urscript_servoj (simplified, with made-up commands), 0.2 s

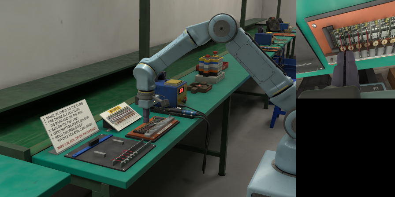R joints -2 39 7 90 -22 60 -6, 619 58 59, 0 0 -100, 1 -100 0, 1. Torso joints 378. Base. Camera -7 1282 546, 43 -86 -28, -89 -45 1
servoj([-0.0301, 0.6878, 0.1145, 1.5627, -0.3771, 1.0537, -0.1127])
rq_move(251)
set_torso([0.378])
set_base([0.000, 0.000, 0.0000])

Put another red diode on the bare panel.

servoj([0.0509, 0.6942, 0.1232, 1.5624, -0.3833, 1.0372, -0.1745])
rq_move(255)
